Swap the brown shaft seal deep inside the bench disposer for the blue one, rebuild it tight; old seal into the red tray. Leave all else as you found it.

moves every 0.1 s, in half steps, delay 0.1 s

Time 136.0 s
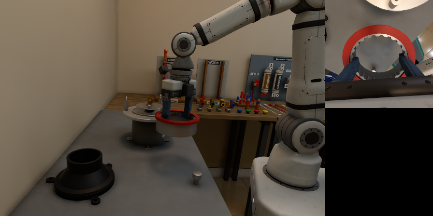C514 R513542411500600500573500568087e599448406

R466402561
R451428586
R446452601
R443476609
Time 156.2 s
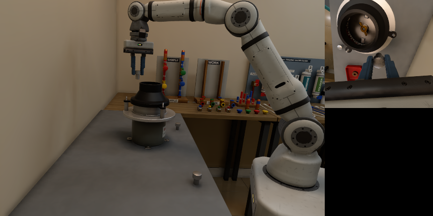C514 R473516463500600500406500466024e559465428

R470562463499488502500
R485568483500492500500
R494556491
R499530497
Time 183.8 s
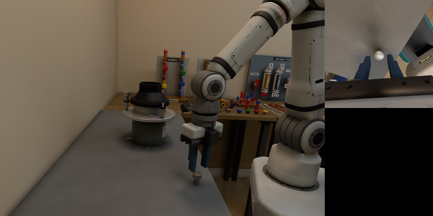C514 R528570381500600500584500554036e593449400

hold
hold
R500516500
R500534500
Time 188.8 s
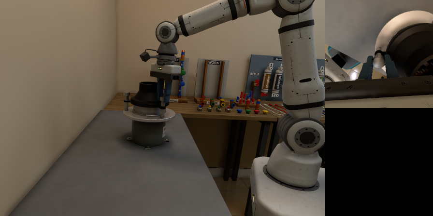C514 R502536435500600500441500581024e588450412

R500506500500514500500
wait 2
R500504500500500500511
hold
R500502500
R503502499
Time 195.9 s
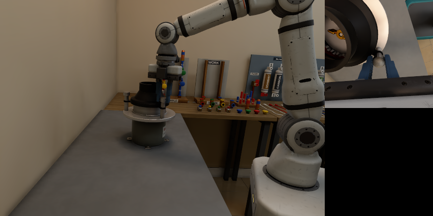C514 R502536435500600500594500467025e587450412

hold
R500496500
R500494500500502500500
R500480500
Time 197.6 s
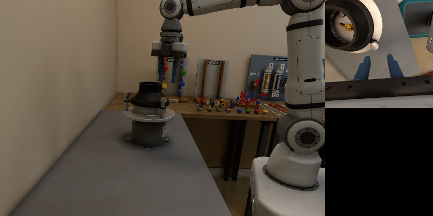C514 R506517431500600500596500470045e596448409

R538474465500436500540
R547470459500420500540
R549468456500418500540
R540472462498436499533
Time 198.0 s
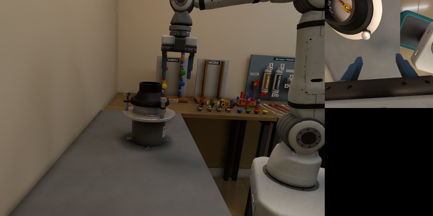C514 R513512424500600500599500511077e604447407

R531480473499460497500
R515490486500482500500
R506496495500494500500
hold
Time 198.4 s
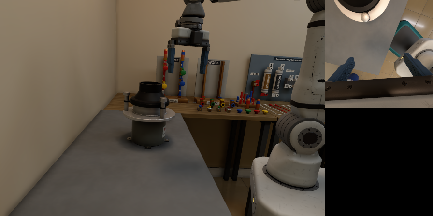C514 R519508418500600500590500543110e611447406

hold
hold
R500500500
hold
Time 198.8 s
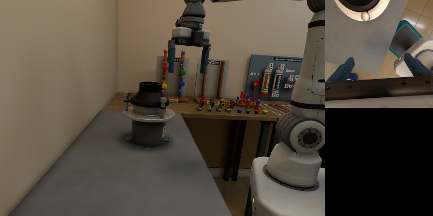C514 R520508418500600500590500544110e611447406

hold
hold
hold
hold
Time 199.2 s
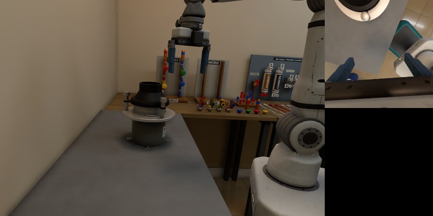C514 R520508418500600500590500544110e611447406

hold
hold
hold
hold
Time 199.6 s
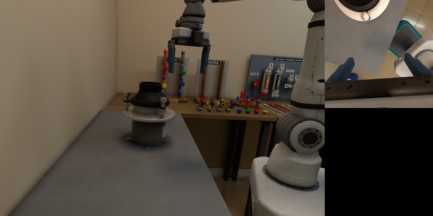C514 R520508418500600500590500544110e611447406

done
